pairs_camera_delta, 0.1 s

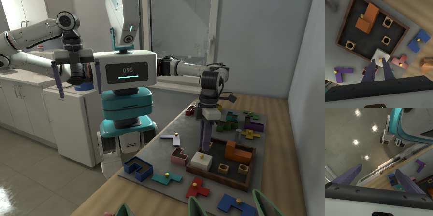R -320 -61 769, 1 92 38, 94 -15 32, 128. L 161 147 754, -1 93 36, 15 36 -92, 24. Base. Camera 537, -1 -92 -38

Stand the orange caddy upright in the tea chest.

R: position x=+1 y=+0 z=+1 | L: position x=+21 y=-19 z=+19 rotation rx=-2.5 ry=-6.7 rz=+0.7 grip=+38
